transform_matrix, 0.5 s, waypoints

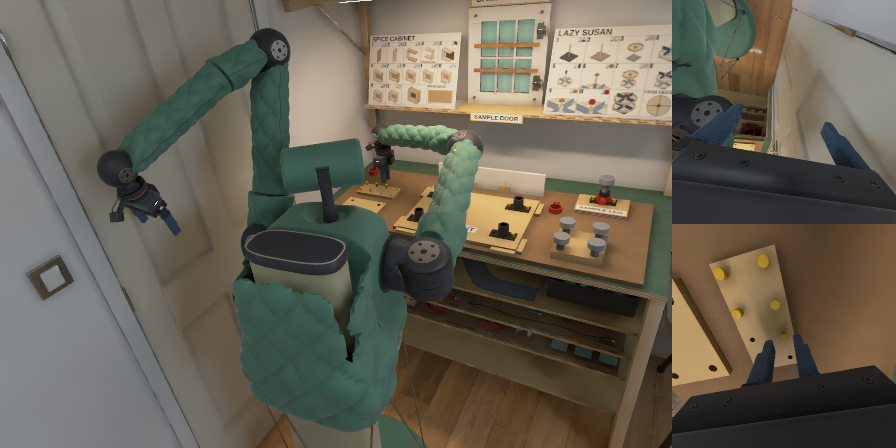R 889 189 81, -1 0 -100, 99 -13 -1, 27. L -119 427 426, 32 12 -94, 6 99 14, 110. Base. Camera -825 -530 991, 74 44 -51, 43 -89 -14
right matrix: 0.126 0.992 -0.006 0.889 0.992 -0.126 -0.002 0.189 -0.003 -0.006 -1.000 0.081; gripper: 0.027
left matrix: -0.944 0.061 0.324 -0.119 0.104 0.988 0.118 0.427 -0.313 0.145 -0.939 0.426; gripper: 0.110
base: 0.000 0.000 0.000

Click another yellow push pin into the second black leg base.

right matrix: 0.121 0.993 -0.001 0.889 0.993 -0.121 -0.001 0.188 -0.001 0.000 -1.000 0.054
left matrix: -0.944 0.060 0.325 -0.120 0.104 0.987 0.119 0.426 -0.313 0.146 -0.938 0.426
